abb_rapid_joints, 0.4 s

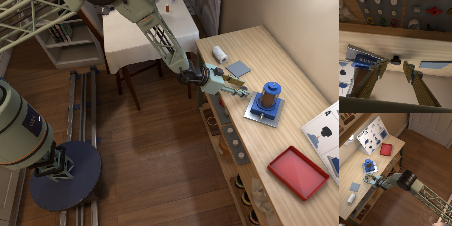R joints 3 69 89 0 -34 1, 1151 -51 37, 83 -4 -56, 5 100 1, 60. Torso joints 166. Camera 729 -718 887, 4 59 -81, 97 -21 -11
MoveAbsJ [2.6,69.0,88.8,-0.1,-34.1,0.8], vmax, fine, tool0;
g_MoveTo 59.9;
Set_torso [165.9];

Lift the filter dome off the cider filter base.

MoveAbsJ [4.3,63.3,94.4,-0.2,-33.6,0.7], vmax, fine, tool0;
g_MoveTo 99.9;
